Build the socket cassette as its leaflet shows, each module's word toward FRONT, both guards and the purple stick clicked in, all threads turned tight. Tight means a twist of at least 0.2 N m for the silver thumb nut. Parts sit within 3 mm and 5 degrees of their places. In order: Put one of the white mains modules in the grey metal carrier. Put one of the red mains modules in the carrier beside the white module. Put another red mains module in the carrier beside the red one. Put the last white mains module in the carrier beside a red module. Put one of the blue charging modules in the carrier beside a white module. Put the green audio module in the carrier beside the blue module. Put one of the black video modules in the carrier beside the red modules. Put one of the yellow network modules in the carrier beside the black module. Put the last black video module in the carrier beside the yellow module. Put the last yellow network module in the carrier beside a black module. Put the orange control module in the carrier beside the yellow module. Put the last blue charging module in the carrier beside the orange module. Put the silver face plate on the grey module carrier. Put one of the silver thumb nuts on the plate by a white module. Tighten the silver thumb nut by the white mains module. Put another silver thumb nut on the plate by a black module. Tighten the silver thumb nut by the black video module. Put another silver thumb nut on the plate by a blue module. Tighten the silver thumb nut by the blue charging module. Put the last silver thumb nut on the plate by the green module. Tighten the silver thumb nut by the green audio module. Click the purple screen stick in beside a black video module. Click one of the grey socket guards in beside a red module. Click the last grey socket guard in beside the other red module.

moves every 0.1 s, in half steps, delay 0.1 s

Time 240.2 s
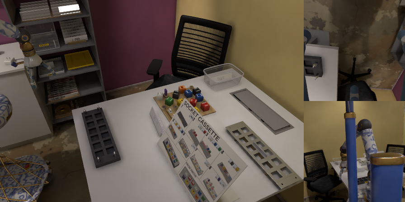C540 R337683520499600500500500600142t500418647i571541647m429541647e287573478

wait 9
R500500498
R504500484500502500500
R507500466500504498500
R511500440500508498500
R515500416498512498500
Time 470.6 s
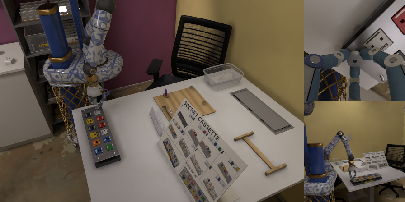C540 R415725509500600500408500461020t500483646i516510646m484510646e444593542

R500500502500616500500
R500500502500616500500
R500500502500618500500
R500500504500618500500i485494493m512491493
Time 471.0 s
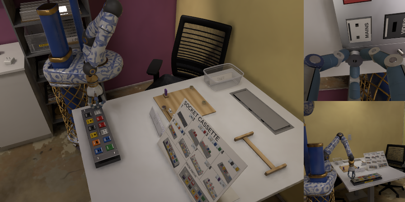C540 R415725508500600499410500544020t500483646i516509646m485510646e452597544

R500500504500616500500
R500500504502618498500
R500500504502608498500
R500500504500568500500
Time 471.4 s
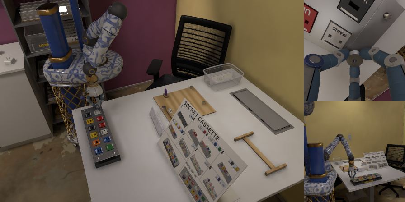C540 R415725508501600499473501596020t500482647i517509646m485509646e456601545

R500500504500526502500
Ri484495493m511491494
hold
R500500500500500500500
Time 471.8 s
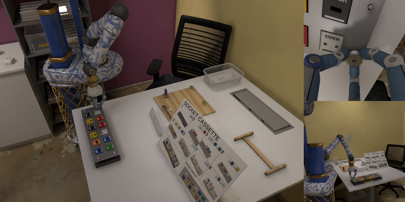C540 R415725508500600499485501599020t500482647i516509646m484509646e457602545

hold
hold
hold
R500500500500500500500
hold
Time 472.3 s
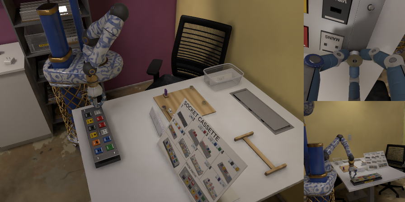C540 R415725508500600499486501599020t500482646i516510646m484509646e457602545

hold
hold
Rt500510495i486494493m512492493
R502500502500496500500t500505498i493497497m506496497
R502500504502488500500t500499500i500500501m500500501
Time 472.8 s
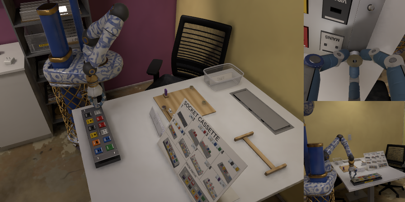C540 R415725508500600499486501599020t500482646i516510646m484509646e457602545

R502500504502462500500i501501500m499501500
R500500504500434500500t500499500i501501500m498501500
R500500502500410500500t500499499i501501499m498502499
R500500500500394500500t500498500i503501500m497502500
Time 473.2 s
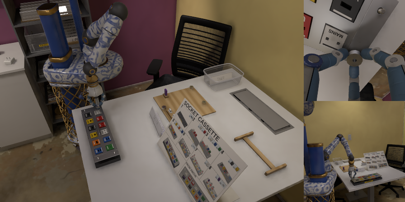C540 R415725509500600499453501588025t500480647i517511647m482510646e454599544

R500500500500386500500t500495499i505502499m496503500e476484493
R500498500500384500500i505501500
R500498500500384500500t500497500i503501500
R500498500500386500500i501500500
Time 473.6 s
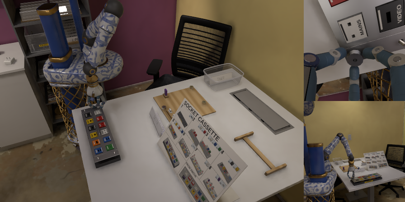C540 R415725509500600500403500524034t500475646i522513646m479512646e448595543

R500500500500384500500
R500500500500384500500
R500500498500386500500
R500498498500386500500
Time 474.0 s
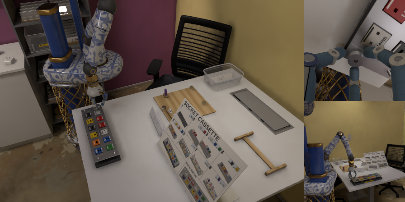C540 R416725509500600500418500443035t500475647i522513646m478513646e440591541

R500498500500384500500e468486494
R500500500500384500500
R500500500500384502500
R500498500500386500500
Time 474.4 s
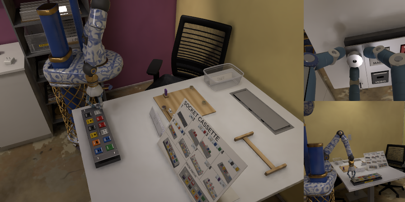C540 R416725509500600500490500401034t500475647i522513646m478513646e433588540

R500500500500386500500
R500500500500384500500
R500500500500384502500
R500498500500386500500
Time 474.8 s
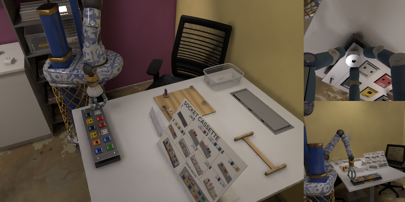C540 R416725509500600500569500427034t500475647i522513646m478513646e424586538

R500498500500386500500
R498500500500386500500
R500500500500386502500
R500500498500386502500
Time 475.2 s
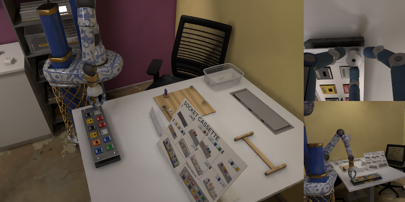C540 R415725509500600500600500504034t500475647i522513646m478513646e417585537

R500500500500386500500e478498495
R500500500500384500500
R500500500500386500500
R500498500500394500500
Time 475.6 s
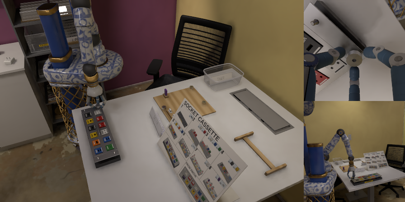C540 R416725509500600500563500578034t500475647i522513646m478513646e412585536

R500498500500434500500
R500500500498476500500
hold
hold
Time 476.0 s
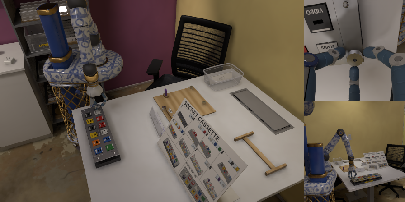C540 R416725509500600499527501596034t500475647i522513646m478513646e410585536

Rt500503500i498499500m502499500
R500500502500504500500t500505500i493496500m506496500
Rt500505500i491495500m508495500
R500500502500504500500t500505500i496498500m504498500
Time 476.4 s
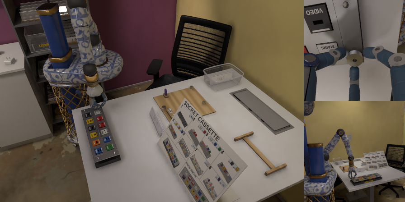C540 R415725509500600499528501596027t500478647i519511647m481511646e410585536

R500500502500504500500t500505500i498499500m504498500
R500500500500506500500t500502499i497498499m503499499
R500500500502522500500t500506497i491495496m508495496
R500500500502544500500t500510495i486492493m513492493
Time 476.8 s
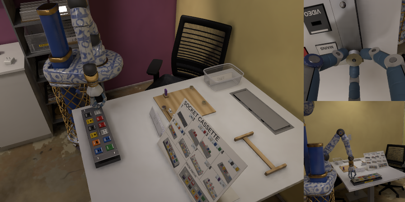C540 R416725509500600499533501594023t500480647i517509647m484510647e410585536

R500500500500576500500t500508497i489495495m510494495
R498500500500602500500t500508497i489495495m510494495
R498498502500614500500t500509496i488494494m511493494
R498500502500616498500t500510495i487493493m513492493
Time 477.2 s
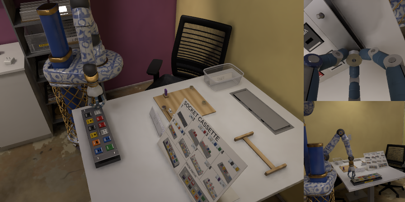C540 R415725509500600500581500559021t500481646i515509647m484509646e415585536

R500500502500618498500i486492492
R500498502500618500500i487492493m514492493e539504508
R500500502502616500500
R500500502500616498500
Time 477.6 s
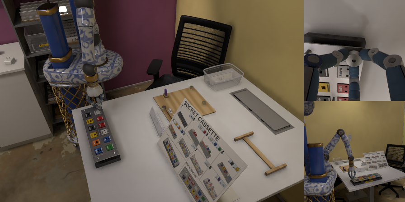C540 R415725509500600499597500476020t500481646i515509646m484509646e421586537

R498498502500616498500
R500498502502616500500
R500500502502616500500e549510509
R500500504500616500500
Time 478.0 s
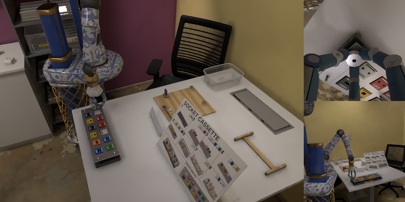C540 R415725509500600500545500411020t500481646i515509646m484509646e429587539

R500500504500616500500
R500500504500616498500
R500500504500616498500
R500500502502616500500
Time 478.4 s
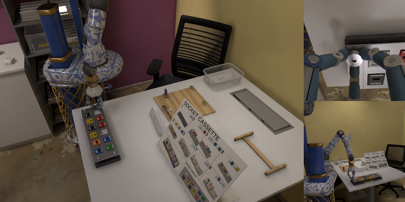C540 R415725509500600499461499408020t500482646i516509647m484509646e437590540

R502500502502616500500
R502500502500618500500
R502500502500618500500
R502500502500618500500t500509496i485493492
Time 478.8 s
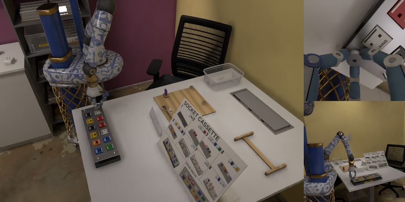C540 R415725509500600500405500470020t500482646i516509647m485509646e445594542

R500500502500618500500
R500500502500616500500
R500500502500616500500
R500500502500616498500e533524508
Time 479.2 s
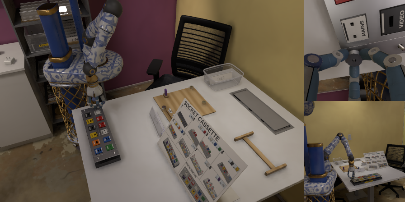C540 R415725509500600500415500553020t500481646i516509646m485509646e452598544

R500500500500618498500
R500500500500610500500
R500500500500568500500
R500500500500526500500
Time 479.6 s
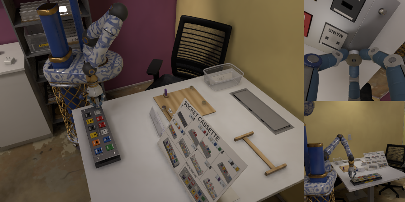C540 R415725509500600499479501598020t500481646i516509646m485508646e457602545

hold
hold
R498500500500496500500t500507497i489495495m510495495
R498500500500490500500t500502499i496498498m504498498
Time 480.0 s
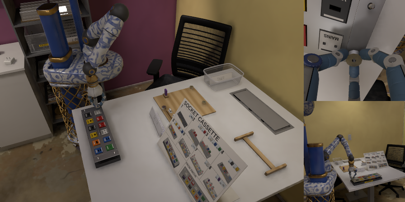C540 R415725509500600499484501599020t500481646i516509646m485508646e457602545

R500500500500466502500t500499500i501500500m499500500
R500500500500436502500t500499500i502500500m499501500
R500500500500410500500t500498500i502501500m499501500
R500500500500394500500t500498500i502501500m499502500
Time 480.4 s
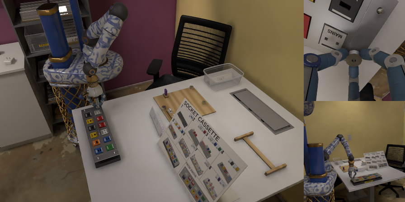C540 R415725509500600500453500588024t500479646i517510647m483509647e455600544

R500498500500386500500t500496500i503501500m497502500e476482494
R500498500500384500500
R500500500500384500500t500498500i503502500m496502500
R500500500500386500500
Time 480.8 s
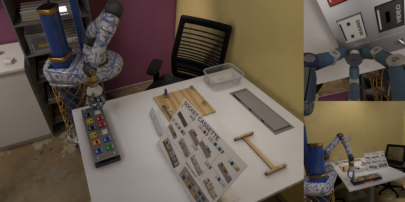C540 R415725509500600500403500523031t500475646i520511647m480511646e449596543

R500498500500386500500i502501500
R500498500500386500500m499501500e470482494
R500500500500386500500
R500500500500384500500
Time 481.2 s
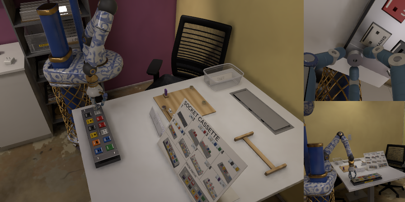C540 R415725509500600500418500443034t500475646i522513647m478512647e441592541

R500498500500384500500
R500498500500384500500
R500500500500384500500
R500500500500384500500
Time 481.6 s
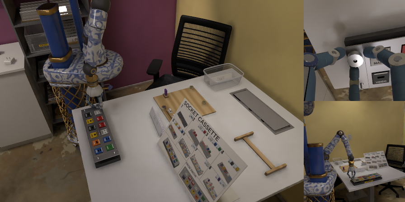C540 R415725509500600500490500400034t500475646i522513647m478513647e432588539

R500500500500386502500
R500498500500386502500
R500498500500386500500
R500500500500386500500e470494494
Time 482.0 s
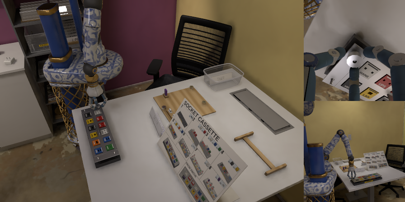C540 R415725509500600500568500427034t500475646i522513647m478513647e424586538

R500500500500386500500
R500500500500386502500
R500500500500386502500
R500500500500386500500
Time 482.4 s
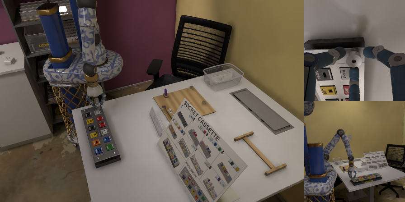C540 R415725509500600500600500504034t500475646i522513647m478513647e418585537

R500500500500386500500
R500498500500386500500
R500498500500386502500
R500500500500394502500
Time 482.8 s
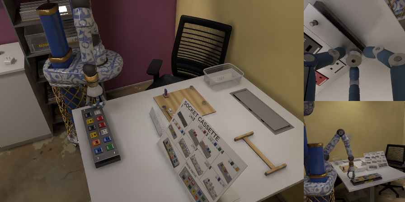C540 R415725509500600500563500577034t500475646i522513647m478513647e412585536

R500500500500432500500
hold
hold
hold
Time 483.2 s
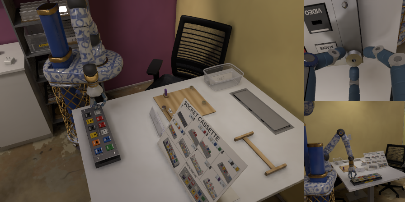C540 R415725509500600500527500596034t500475646i522513647m478513647e409585535

Rt500505500i495497500m505497500
R500500500500504500500t500510500m509495500
Rt500504500m504498500
R502500500500504500500t500502500i495497500m505497500
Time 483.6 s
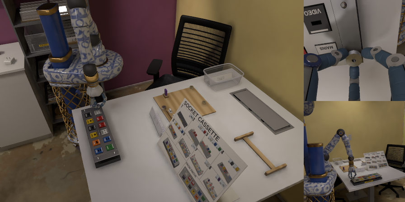C540 R415725509500600500529500596024t500480647i518510647m483510647e409585535

R502500500500504500500t500502499i498499499m502499499
R500500500500508500500t500513495i486492493m514492493
R500500500500522500500t500521490i477487485m523486485
R500500500500542500500t500521489i476487484m524486484
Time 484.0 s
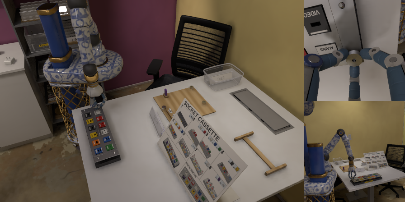C540 R415725509500600500537500593020t500482646i516509646m486510646e410585535

R500500500500568500500i477487485m522485485e524500505
R500498500500590500500
R500498502500600498500t500522488i475485483m524482482
R500498502500602498500t500524486i472484479m527480478
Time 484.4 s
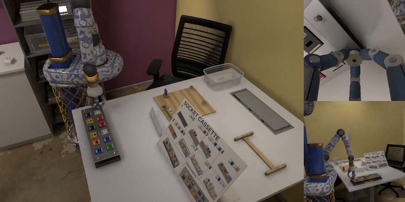C540 R415725509500600499583500555019t500482646i516509646m486510646e415585536

R500498502500602500500t500526485i470483478m528480477
R500498502502600500500i471483478
R500498502502600498500m528480477
R500498502500602498500
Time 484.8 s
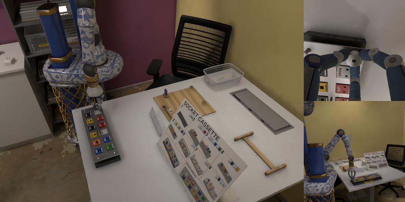C540 R415725509500600500598500483018t500482646i515509646m486509646e420586537

R500498502500600500500e537504508
R500498502500600500500
R500498502500600498500
R500498502500602498500t500525485i472482479m528479477
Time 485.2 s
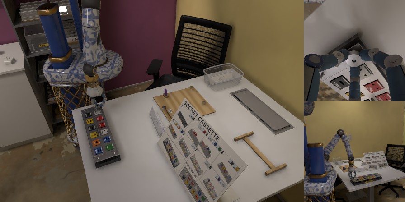C540 R415725509500600499560499420018t500483646i515509646m486509646e427587538

R502498502502600500500
R502498502502598500500
R502498502500582498500
R502498502500564498500
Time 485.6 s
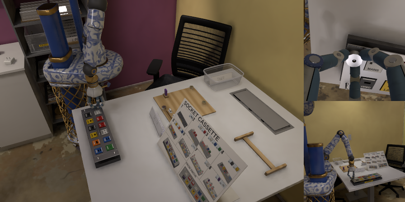C540 R415725509500600500495500400018t500483646i515509646m486510646e433589539

R502498502500556500500e524508506
R502498502500552500500m527477476
R502498502500552500500
R502500502500554500500
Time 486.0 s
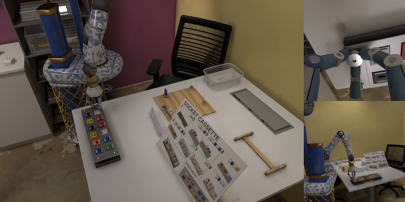C540 R415725509500600500456500410018t500483646i516508646m487510646e438591540

R502498502500554500500
R504498502500552498500i469484478m526475477
R504500502500552500500
R504498502500552500500t500525485i468486478m524473477
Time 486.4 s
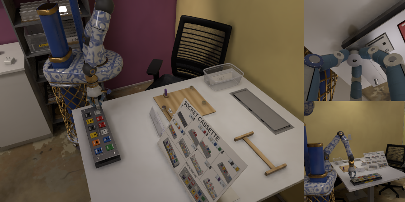C540 R415725509500600500425500434019t500483646i517506646m489512645e441592541

R504498500500540500500
R502498500500526500500i467488478m522471477
R502498500500518500500
R500500500500496500500i467490478m521471477
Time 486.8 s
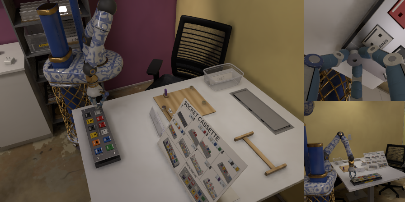C540 R415725509500600500412500453019t500482646i518506646m489512645e443593541

hold
Rt501525485i467490479m520470477
hold
hold
Rt501519491i476491487m519479484
